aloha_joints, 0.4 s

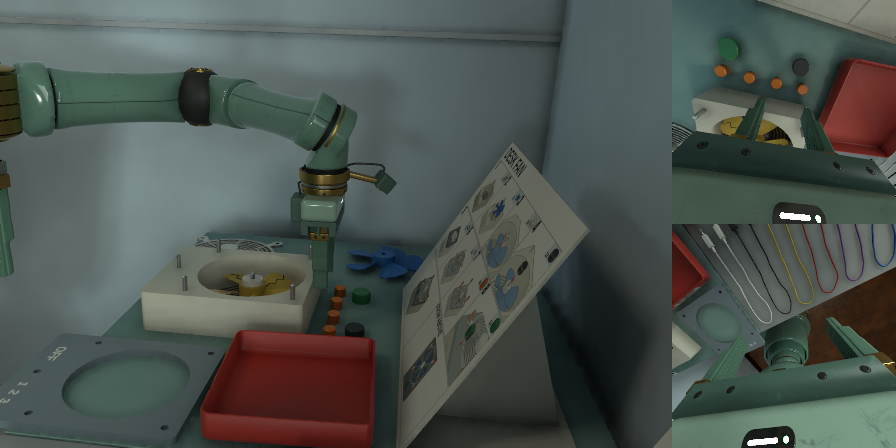R joints 129 29 -95 110 -101 109 -134, 440 -87 1014, 0 0 -100, 0 -100 0, 110. L joints 103 60 -91 88 122 -106 76, 559 388 869, 1 1 -100, 26 -97 0, 50. Torso joints 215. Base. Camera 861 -351 1205, -34 89 -31, 93 37 3
[1.790, 1.042, -1.588, 1.530, 2.134, -1.847, 1.334, 0.46, 2.257, 0.503, -1.658, 1.926, -1.768, 1.895, -2.346, 1.00, 0.215, 0.000, 0.000, 0.000]

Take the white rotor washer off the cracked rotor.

[1.809, 1.304, -1.597, 1.912, 2.155, -1.873, 1.466, 0.46, 2.257, 0.503, -1.658, 1.927, -1.768, 1.895, -2.346, 1.00, 0.215, 0.000, 0.000, 0.000]
